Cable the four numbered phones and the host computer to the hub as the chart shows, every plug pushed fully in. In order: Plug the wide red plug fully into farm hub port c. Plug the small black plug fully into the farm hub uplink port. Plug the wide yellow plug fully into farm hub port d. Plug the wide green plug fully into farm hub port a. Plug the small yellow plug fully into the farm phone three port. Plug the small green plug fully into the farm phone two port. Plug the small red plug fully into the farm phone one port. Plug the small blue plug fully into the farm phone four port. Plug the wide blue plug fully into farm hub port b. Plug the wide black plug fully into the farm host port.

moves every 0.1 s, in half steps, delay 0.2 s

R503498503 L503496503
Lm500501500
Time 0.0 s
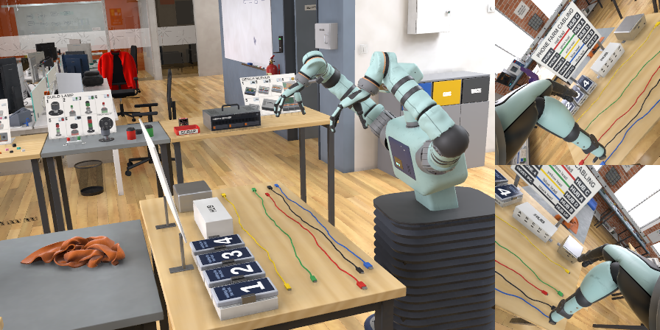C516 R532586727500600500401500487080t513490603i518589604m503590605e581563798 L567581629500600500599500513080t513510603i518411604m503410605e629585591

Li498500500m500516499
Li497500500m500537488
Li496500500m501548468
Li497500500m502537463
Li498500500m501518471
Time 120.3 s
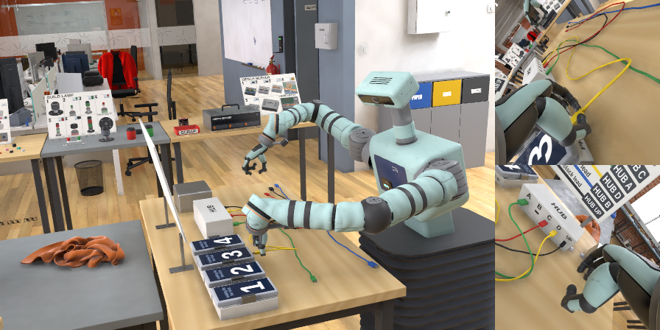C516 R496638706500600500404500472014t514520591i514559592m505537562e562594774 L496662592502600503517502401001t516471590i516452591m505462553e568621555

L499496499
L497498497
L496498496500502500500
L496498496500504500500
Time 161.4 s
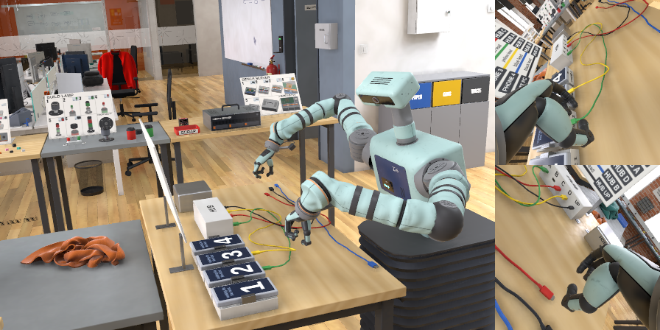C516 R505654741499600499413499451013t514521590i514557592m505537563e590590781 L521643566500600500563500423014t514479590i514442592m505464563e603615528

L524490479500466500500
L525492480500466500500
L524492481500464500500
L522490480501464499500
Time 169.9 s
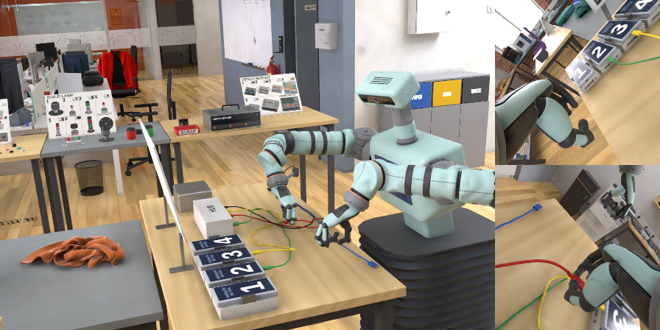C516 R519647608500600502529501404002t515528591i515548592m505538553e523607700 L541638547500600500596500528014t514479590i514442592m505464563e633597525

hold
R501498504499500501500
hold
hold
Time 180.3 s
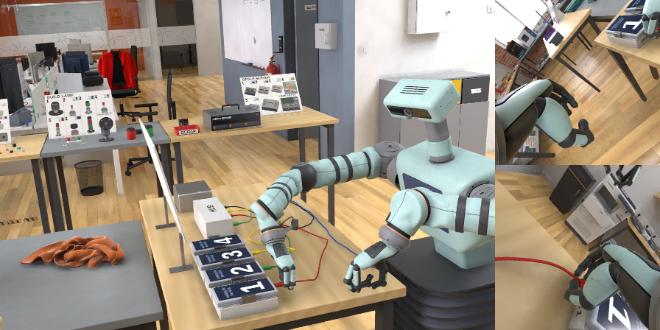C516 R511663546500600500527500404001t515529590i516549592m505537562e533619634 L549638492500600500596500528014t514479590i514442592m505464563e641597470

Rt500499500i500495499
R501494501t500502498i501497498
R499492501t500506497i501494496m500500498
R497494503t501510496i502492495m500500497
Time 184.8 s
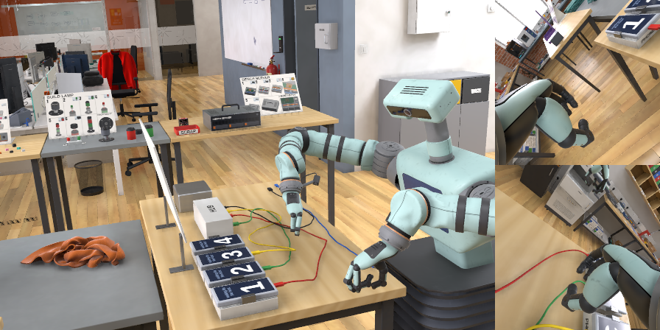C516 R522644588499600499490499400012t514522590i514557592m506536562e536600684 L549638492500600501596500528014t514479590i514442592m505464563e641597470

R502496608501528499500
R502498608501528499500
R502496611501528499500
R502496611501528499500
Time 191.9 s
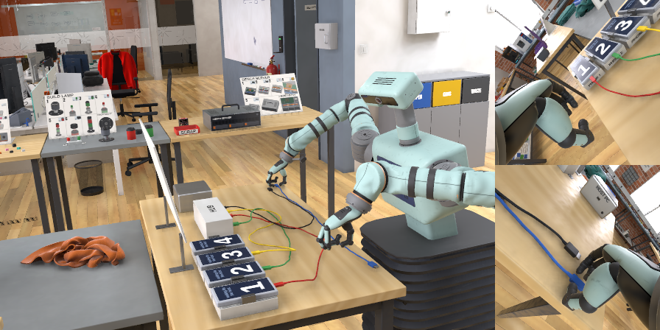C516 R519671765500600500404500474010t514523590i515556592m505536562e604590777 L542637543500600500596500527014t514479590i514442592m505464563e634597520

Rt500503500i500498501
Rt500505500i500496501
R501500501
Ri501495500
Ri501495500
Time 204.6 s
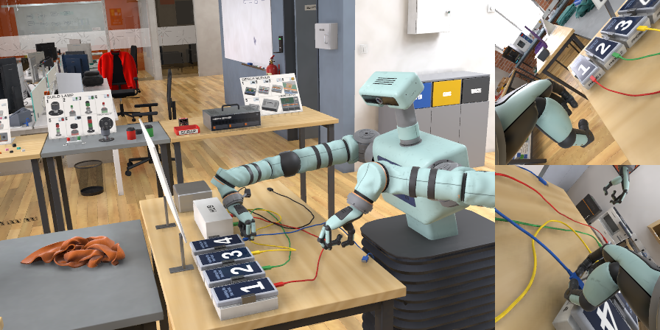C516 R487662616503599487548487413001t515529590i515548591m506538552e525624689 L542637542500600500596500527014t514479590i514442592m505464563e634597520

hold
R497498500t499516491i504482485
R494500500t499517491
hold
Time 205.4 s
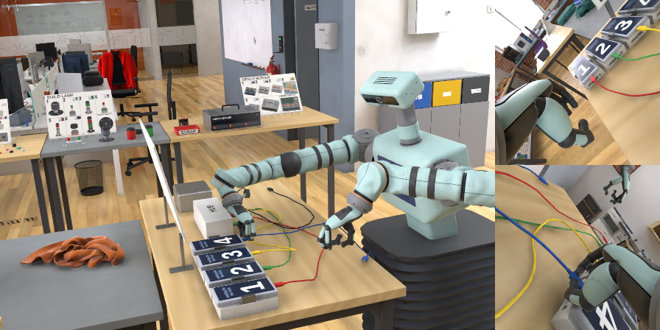C516 R487662615503599487548487413001t515529590i516548591m506538552e526624687 L542637543500600500596500527014t514479590i514442592m505464563e634597520

Rt502518489i503483488
hold
hold
R500498500t500509496i502490495
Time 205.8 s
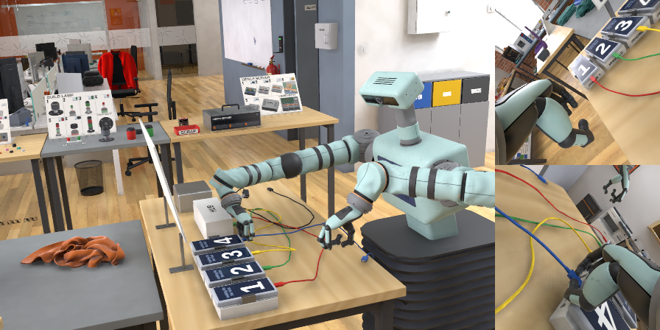C516 R486662615503599487548487413001t516529590i516548591m506538552e526624686 L542637543500600500596500527014t514479590i514442592m505464563e634597520

R504498502499500499500t498499501i500499500
Rt498499501i500501500
R507496502t498499500i497502499
Rt498498500i499502499
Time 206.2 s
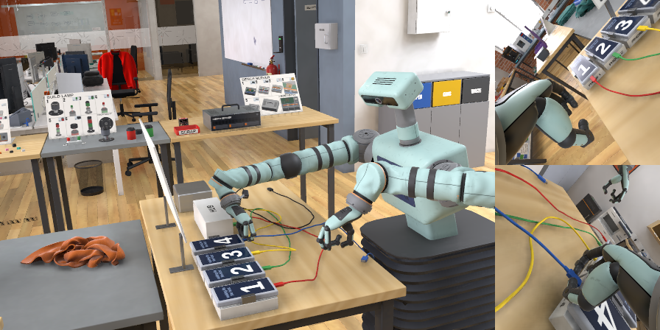C516 R486662615503599487548487413002t518528590i520548592m506538552e526624686 L542638542500600500596500527014t514479590i514442592m505464563e634597520

hold
R508496503503504500500i499501500
R512498505506510500500t499500499
R517500507510516502500
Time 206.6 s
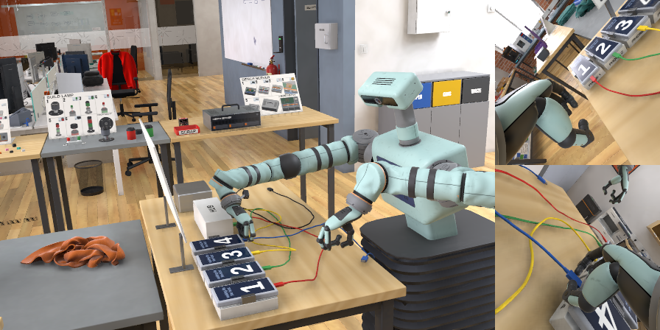C516 R486662615503599487548487413005t516526590i517551591m506538552e526625687 L542638542500600500596500527014t514479590i514442592m505464563e634597520

R518500508511520501500
R518498508511520501500
R515498505510516502500
R514500504507512502500
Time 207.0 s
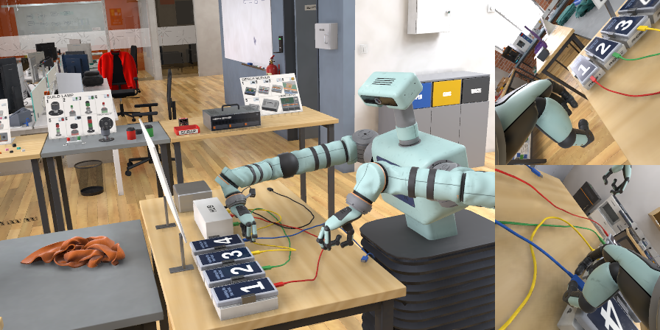C516 R489663616501600493538493408006t515526590i516551591m506538552e524625694 L542638542500600500596500527014t514479590i514442592m505464563e634597520

R510498505504510499500
Rt500501501i500502500m500499504
R503498503500502500500t499500501i499502500m500498506
Rm500499506
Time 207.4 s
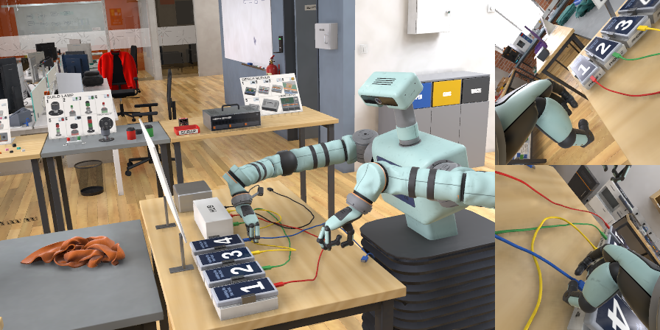C516 R491663616500600499528499404006t515526590i516551591m506538552e524625698 L542638542500600500596500527014t514479590i514442592m505464563e634597520

Rm500500505
Rt500503500i500497500m500501505
R501498504t500505500i500495500
R501500504
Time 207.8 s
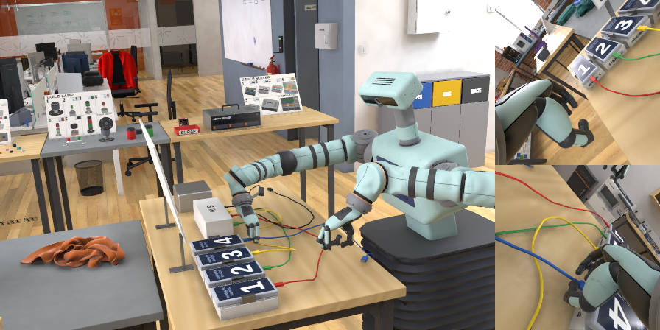C516 R491663616500600499527499404006t515526590i515553591m506536559e524625698 L542638542500600500596500527014t514479590i514442592m505464563e634597520

Ri501495500
Rt500502500i501495500
Rt500502500i501495500
R503496500t500501500i501495500
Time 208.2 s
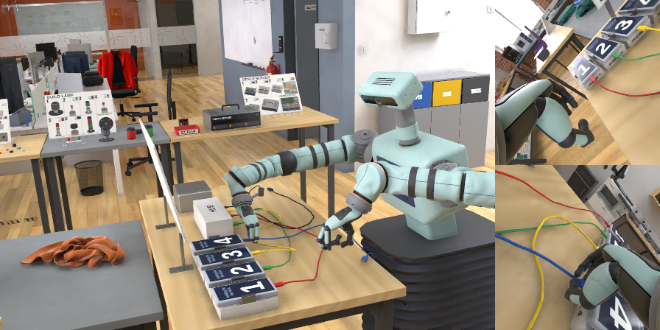C516 R491664617500600499527499404000t515530591i515548592m506537562e524625698 L542638542500600500596500527014t514479590i514442592m505464563e634597520

Rt500502498i500497498m500500499
R503494500t501506496i501494496m500500497
R500492500t501510495i501492495
R497492500m500500497
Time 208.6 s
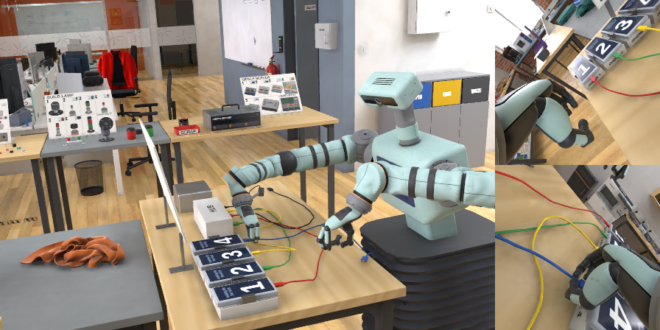C516 R491663616500600499527499404000t515530591i516545592m506537562e524625698 L542638542500600500596500527014t514479590i514442592m505464563e634597520

R496494501t500508496m500500497
R494496503
R491498502t500508496m500500497
R490498501
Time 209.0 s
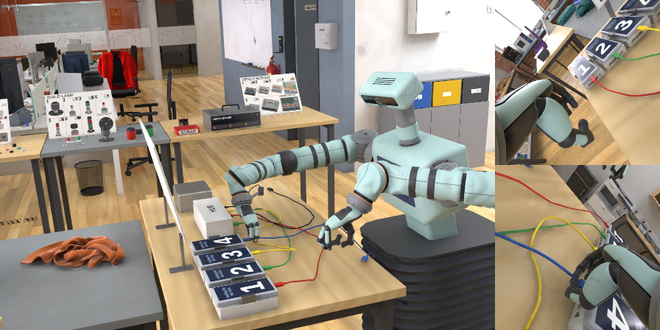C516 R491663616500600499527499404000t516531590i517544592m506537559e524624697 L542637543500600500596500527014t514479590i514442592m505464563e634597520

R489498502
R489498502m500500498
R489498502
R486498502
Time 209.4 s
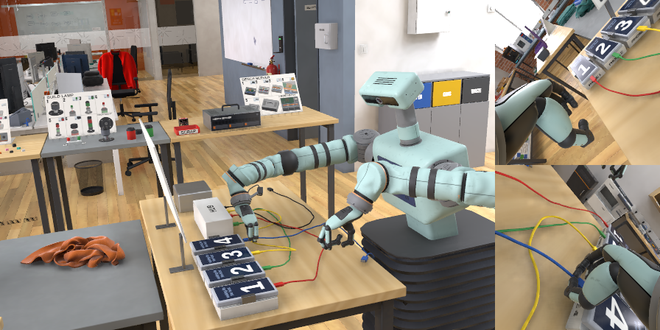C516 R490663616500600499527499404000t517531591i517544592m506537556e524624696 L542637543500600500596500527014t514479590i514442592m505464563e634597520

Rm500501498
hold
hold
hold
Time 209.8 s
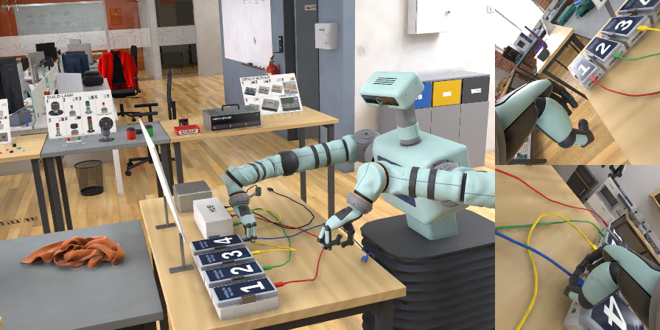C516 R489663616500600499527499404000t518531590i517544592m506537554e524624695 L542637542500600500596500527014t514479590i514442592m505464563e634597520

R500498503t498507496i501494496
R504498502t497502498i500499498m500499504
R504498502501500499500t497497500i499505500m500498507
R505496503t497495500i498508500m500500505
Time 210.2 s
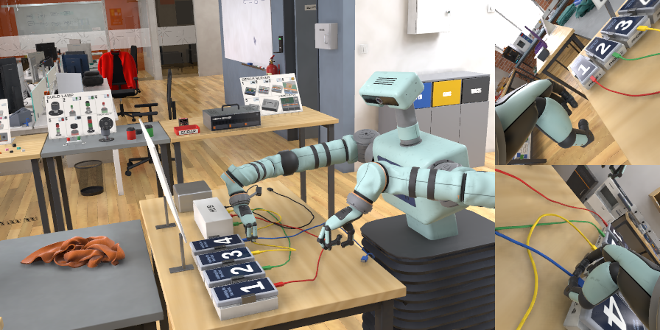C516 R489663616500600499527499404000t517531590i518544592m506538553e524624695 L542638542500600500596500527014t514479590i514442592m505464563e634597520

Ri498508500m500500505
Rt497496500i498505500m500500504
R504490504
R505482503
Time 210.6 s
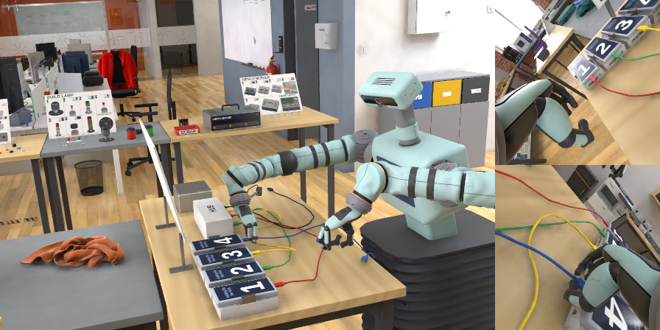C516 R490663616500600500527500404004t515527590i516552591m506537560e524624696 L542638542500600500596500527014t514479590i514442592m505464563e634597520

R510472505t500500501i500499500
R515466505t501501500
R512476505
Rt501501500
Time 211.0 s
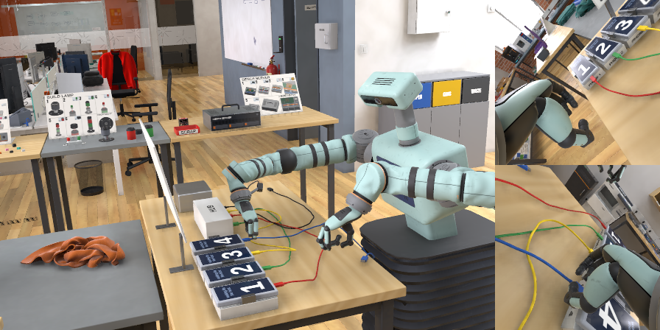C516 R491659616500600500527500404006t514526591i515553591m506536562e524623697 L542638542500600500596500527014t514479590i514442592m505464563e634597520

R503496503
hold
R503494503 L503496503t500501500i500499500
R508480506 L514498501500506500500
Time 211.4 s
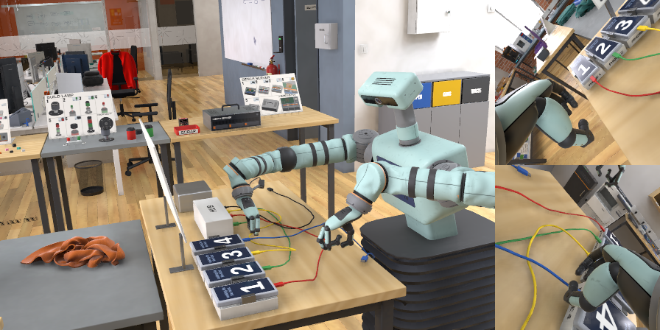C516 R492657616500600500527500404005t515527591i515552591m506536562e523621698 L542638542500600500596500527014t514479590i514442592m505464563e634597520

R518464508 L526500499500514500500
R535450515500502500500e497472527 L541500495499522499500
R547446525500506500500t500497500i500504500e497468545 L553502493500528497500
R539456546500516500500t499494501i499506500 L560502492500532497500
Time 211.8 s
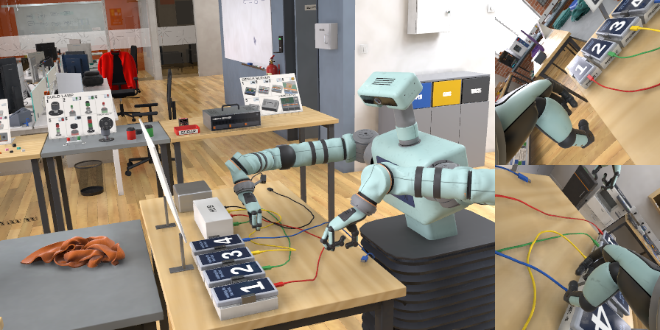C516 R494652617500600500527500404004t515527591i515552591m506536562e523619699 L546638542500600500598500520015t514480590i514441592m505464563e638595521

R520472565499528499500 L564504491500534497500
R507484571499536499500t499496500 L566506492500536497500
R502490571500536497500t500498499 L566504489500538497500
R499494571500536497500 L567504488500538497500
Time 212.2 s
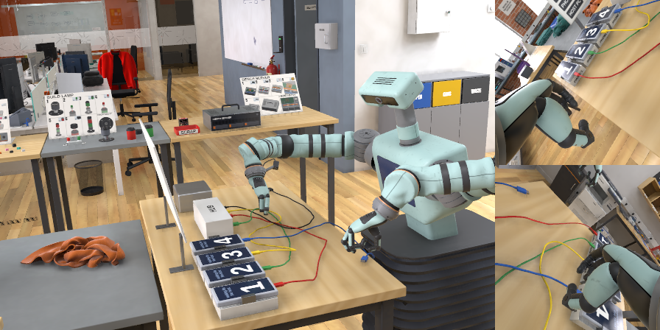C516 R501644628499600500511500401012t514522591i514557591m506536562e523614714 L559640540502600500600498496015t514480590i514441592m505464563e652586527

R498492569500536500500 L567506488500536497500
R499492568500536500500 L566506489500536497500
R499492568501536499500 L560504492499534496500
R496492568501536499500 L548504494499526496500
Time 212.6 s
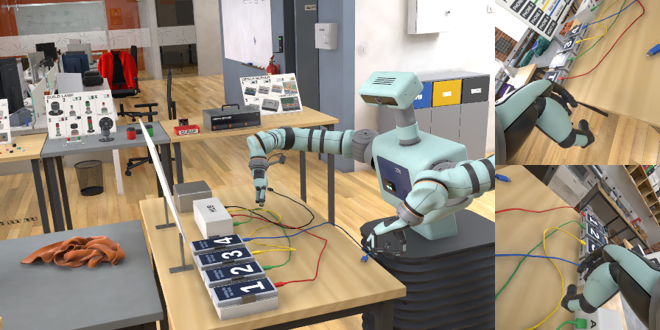C516 R500643643499600499483499401014t514521590i514558591m506536562e528610732 L573642537503600498595497468015t514480590i514441592m505464563e664582534

R496490568500534500500 L536502495500518497500
R499490568500534500500 L520500498500512497500
R499492568500536497500
R498492569500536497500
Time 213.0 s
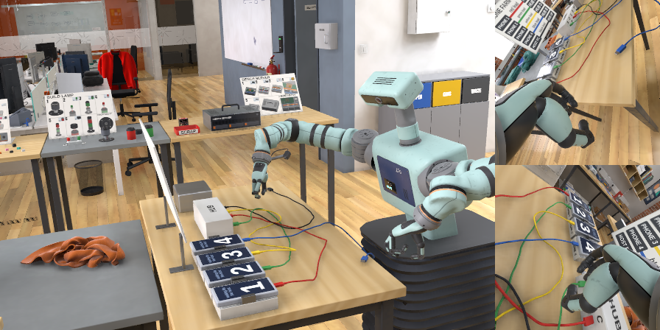C516 R499641657499600499457499410014t514521590i514558591m506536562e535606745 L583643535503600498588496452015t514480590i514441592m505464563e670583538

R496492568500536500500
R498492566500536500500
R499492568501536499500
R499492568501536499500
